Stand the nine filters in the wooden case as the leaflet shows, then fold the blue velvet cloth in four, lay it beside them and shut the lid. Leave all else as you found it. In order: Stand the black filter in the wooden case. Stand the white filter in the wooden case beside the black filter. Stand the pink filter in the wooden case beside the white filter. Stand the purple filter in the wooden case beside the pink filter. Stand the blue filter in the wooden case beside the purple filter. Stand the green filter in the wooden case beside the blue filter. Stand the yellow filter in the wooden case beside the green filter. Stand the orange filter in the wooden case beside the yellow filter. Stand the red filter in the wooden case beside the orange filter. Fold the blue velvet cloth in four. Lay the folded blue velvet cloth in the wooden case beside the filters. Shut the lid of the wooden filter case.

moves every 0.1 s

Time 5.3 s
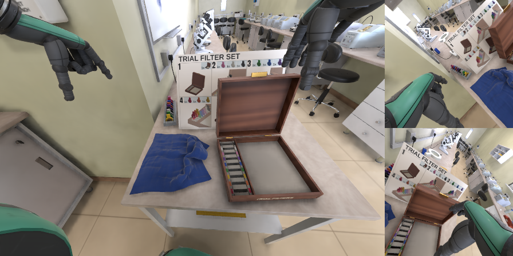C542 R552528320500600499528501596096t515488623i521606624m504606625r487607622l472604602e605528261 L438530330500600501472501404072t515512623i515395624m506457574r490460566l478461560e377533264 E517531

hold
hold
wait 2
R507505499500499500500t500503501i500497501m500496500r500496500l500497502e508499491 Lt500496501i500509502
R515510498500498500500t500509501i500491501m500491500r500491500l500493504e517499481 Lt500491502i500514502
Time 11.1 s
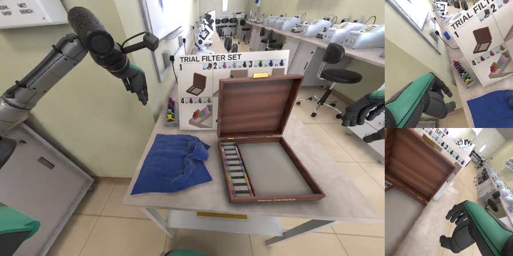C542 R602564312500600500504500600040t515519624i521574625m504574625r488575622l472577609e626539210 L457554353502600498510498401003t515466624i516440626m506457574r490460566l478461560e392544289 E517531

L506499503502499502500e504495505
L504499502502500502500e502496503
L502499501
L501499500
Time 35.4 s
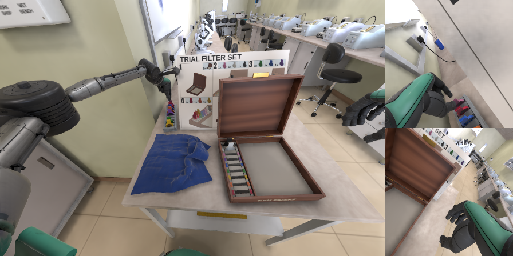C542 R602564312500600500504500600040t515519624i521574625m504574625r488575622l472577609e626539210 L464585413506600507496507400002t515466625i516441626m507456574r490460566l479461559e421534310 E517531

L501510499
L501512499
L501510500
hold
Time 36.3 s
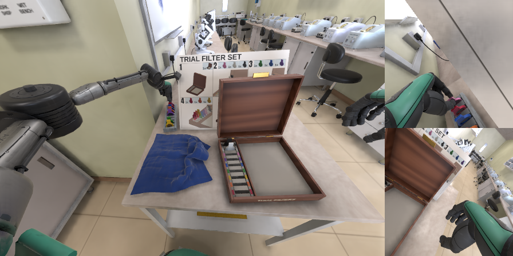C542 R602564312500600500504500600040t515519624i521574625m504574625r488575622l472577609e626539210 L465590413506600506496507400000t515462625i516444626m507456574r490460566l479461559e421536310 E517531

Lt500495499i501505499
Lt500496498i500506498m500500499r500500499l500500499
Li500504498m500500498r500500498l500499498
Li500502499m500500497r500500497
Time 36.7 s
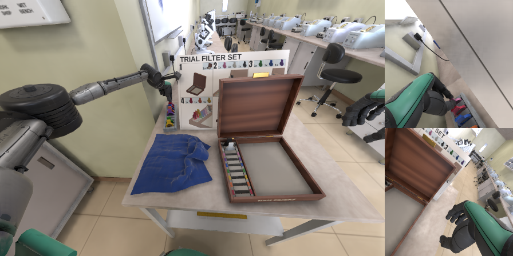C542 R602564312500600500504500600040t515519624i521574625m504574625r488575622l472577609e626539210 L465590413506600506496507400000t515464625i517448626m507456573r490460565l478461558e421536310 E517531

Li500501499m500500497l501499498
L500499499
L500493499m500500498r500499498l500500498
L499485500
L500475500
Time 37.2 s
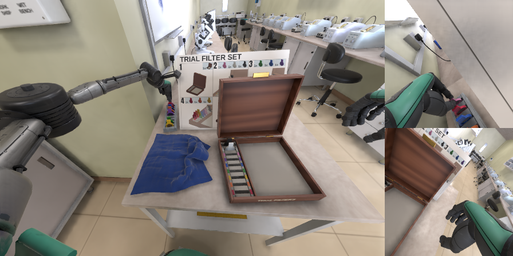C542 R602564312500600500504500600040t515519624i521574625m504574625r488575622l472577609e626539210 L465588413506600506496507400000t515464625i517448626m507456569r490459562l478460556e421535310 E517531

L500469498
L502464488
L503465475e479482490
L506476459e468485483
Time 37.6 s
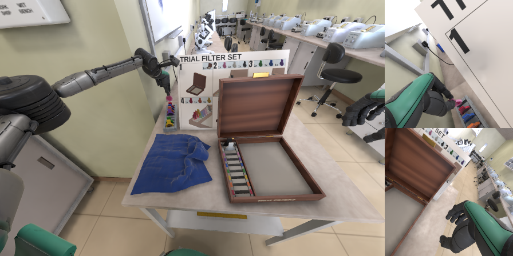C542 R602564312500600500504500600040t515519624i521574625m504574625r488575622l472577609e626539210 L465575408506600507496507400000t514464625i517448626m507456569r490459561l478460556e417530308 E517531

L508491446499500500500t502493498e465492481
L512501440498500500500e467498480
L515503440e473500482
L519501442498500500500e480498485
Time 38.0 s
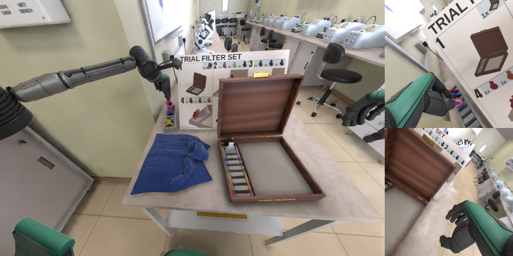C542 R602563312500600500504500600040t515519624i521574625m504574625r488575622l472577609e626539210 L470572386506600506496507400000t515464625i517448626m507456569r490459561l478460555e404528300 E517531

L523502443
L528500445498500500500
L532501447497500500500
L536501450
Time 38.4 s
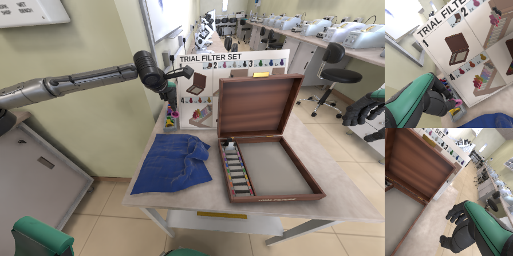C542 R602563312500600500504500600040t515519624i521574625m504574625r488575622l472577609e626539210 L480573365506600505496505400000t515464625i517448626m507456569r490459561l478460555e400527297 E517531

L539502452e516494511
L543502454498500500500e523490515
L545501457
L547502461498500501500
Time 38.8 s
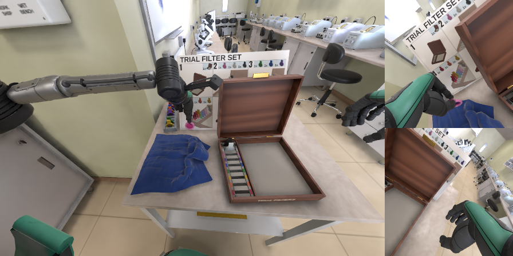C542 R602564312500600500504500600040t515519624i521574625m504574625r488575622l472577609e626539210 L496574347506600503497503400000t515464625i517448626m507456569r490459561l478460555e409525303 E517531

L549502464
L551503467e549493520
L551503468499500500500e552492516
L548504472e551494512
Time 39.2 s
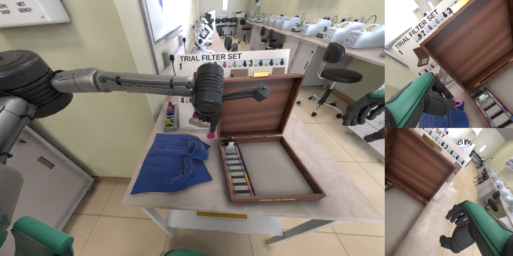C542 R602563312500600500504500600040t515519624i521574625m504574625r488575622l472577609e626539210 L516575333504600502497502400000t515464625i517448626m507456569r490459561l478460555e427522310 E517531

L543502476499500499500e545497508
L532505482
L522503488
L512501495
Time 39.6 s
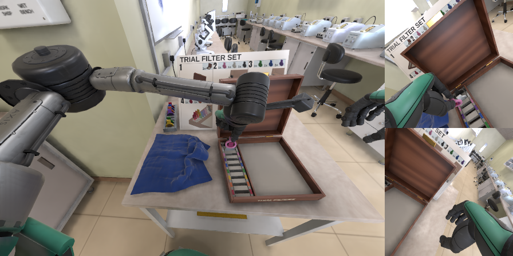C542 R602564312500600500504500600040t515519624i521574625m504574625r488575622l472577609e626539210 L530576325505600501497501400000t515464625i517448626m507456569r490459561l478460555e442522313 E517531

L504500497
hold
hold
hold
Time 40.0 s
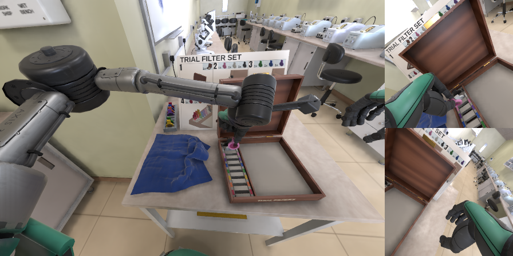C542 R602564312500600500504500600040t515519624i521574625m504574625r488575622l472577609e626539210 L531577325505600501497501400000t515464625i517448626m507456569r490459561l478460555e444522313 E517531

L501503502502495500500
L501508503503491500500
L501515502503491500500
L500519501502495500500
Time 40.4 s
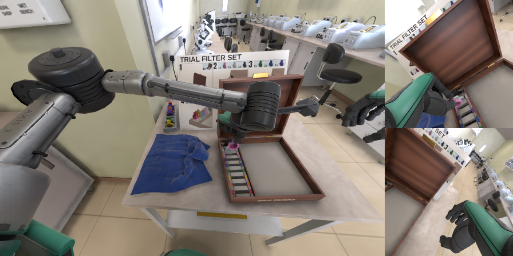C542 R602564312500600500504500600040t515519624i521574625m504574625r488575622l472577609e626539210 L532579326505600504506504400000t515464625i517448626m507456569r490459561l478460555e447523314 E517531

L500519500501498500500
L500516500e502505501
L500513499e503502500
L500511499
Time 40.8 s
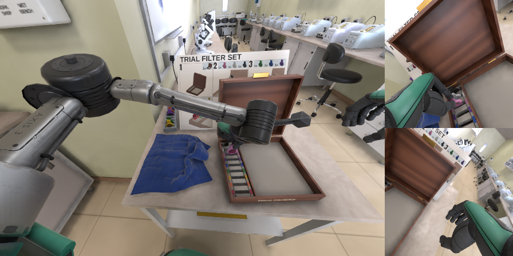C542 R602564312500600500504500600040t515519624i521574625m504574625r488575622l472577609e626539210 L532586326505600505507505400000t515464625i517448626m507456569r490459561l478460555e448526314 E517531

L500511500
L499511500
L500506500
hold
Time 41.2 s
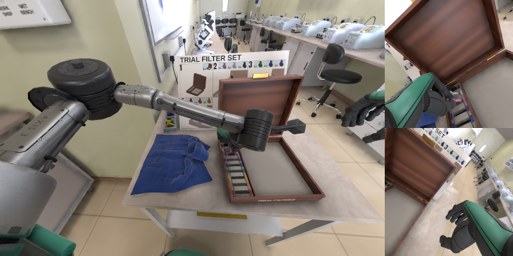C542 R602564312500600500504500600040t515519624i521574625m504574625r488575622l472577609e626539210 L532591326505600505507505400000t515464625i517448626m507456569r490459561l478460555e449528314 E517531

L500500500
hold
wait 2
Lt501495499
Lt500498500i500500501
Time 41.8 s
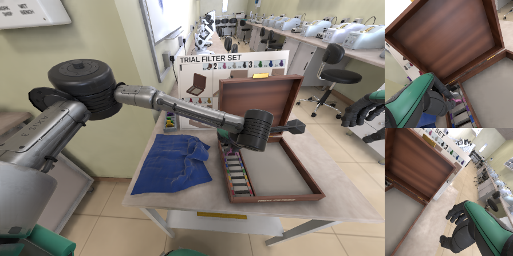C542 R602564312500600500504500600040t515519624i521574625m504574625r488575622l472577609e626539210 L532591326505600505507505400000t515464625i517448626m507456569r490459561l478460555e449528314 E517531

Lt500501500i500499500
Lt500501500
Lt500502500i500499501
Lt500503500i499498501
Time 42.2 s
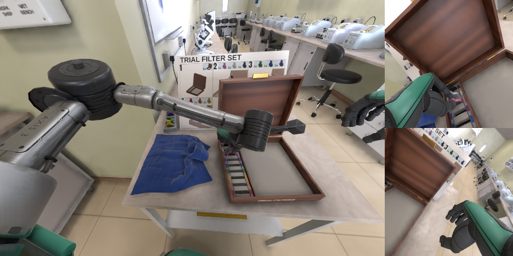C542 R602564312500600500504500600040t515519624i521574625m504574625r488575622l472577609e626539210 L532591326505600505507505400000t514466625i516445626m507456569r490459561l478460555e449528314 E517531

Lt500505499i499494500m500500501r500500501l500500501
Lt500502499m500500503r500500502l500500502
Lt501499499m500500504l501501502
Lm500501503r500500502l501501502
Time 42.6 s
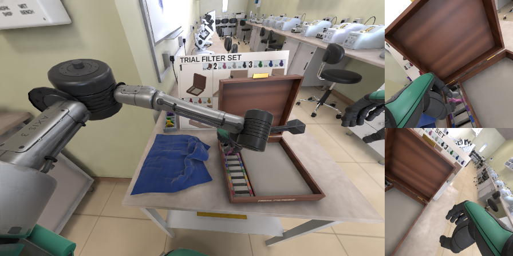C542 R602564312500600500504500600040t515519624i521574625m504574625r488575622l472577609e626539210 L532591326505600505507505400004t515468624i516441626m507456572r490459563l479461557e449528314 E517531

L500498499t500497500m500500502r500500502l500500502
L500491500l500500502
L499483500t500499500r500500502
L492477503r500501501
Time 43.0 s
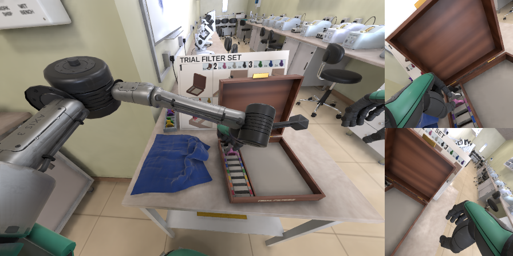C542 R602564312500600500504500600040t515519624i521574625m504574625r488575622l472577609e626539210 L531586326505600505507505400002t515466624i515440626m507456574r490459565l479461559e448527314 E517531

L483476506i500500499
L468484512e464492497
L455493518499500501500e453495494
L448500524e447499490
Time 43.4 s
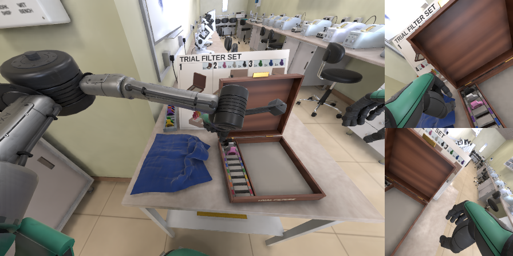C542 R602564312500600500504500600040t515519624i521574625m504574625r488575622l472577609e626539210 L517581331504600504507504400002t515466624i516441625m507456574r490460566l479461560e435523313 E517531

L448499528499499501500
L450500531499499501500
L452501533
L454500536499500501500e462504482
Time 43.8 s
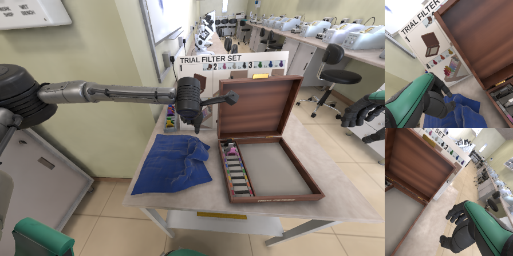C541 R602564312500600500504500600040t515519624i521574625m504574625r488575622l472577609e626539210 L498582344504600503508503400002t515466624i516441625m507456574r490460566l479461560e415526307 E517531

L456500538e467503482
L458499541499500501500e475505485
L460499543e482504488
L463500545499499501500
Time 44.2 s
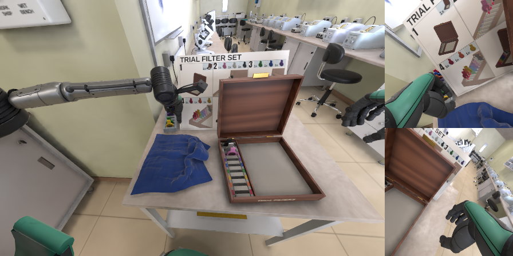C542 R602564312500600500504500600040t515519624i521574625m504574625r488575622l472577609e626539210 L481581360503600501508501400002t515466624i516441625m507456574r490460566l479461560e404527300 E517531

L466500547500499501500
L470500549
L474501551500500501500
L481502549500500502500
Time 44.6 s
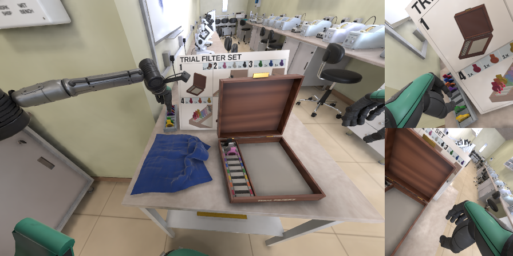C542 R602564312500600500504500600040t515519624i521574625m504574625r488575622l472577609e626539210 L469581380501600500508500400002t515466624i516441625m507456574r490460566l479461560e404528300 E517531

L487504543e518499512
L493508529500499501500
L497511516
L500510505
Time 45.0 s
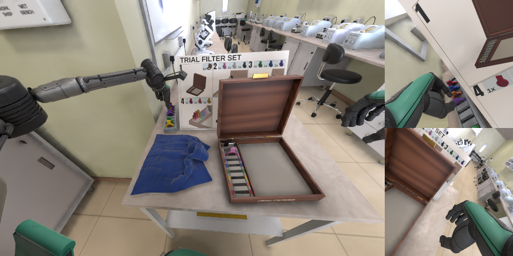C542 R602564312500600500504500600040t515519624i521574625m504574625r488575622l472577609e626539210 L466585391500600499509499400002t515466624i516441625m507456574r490460566l479461560e410529304 E517531

hold
hold
hold
hold
L500505500
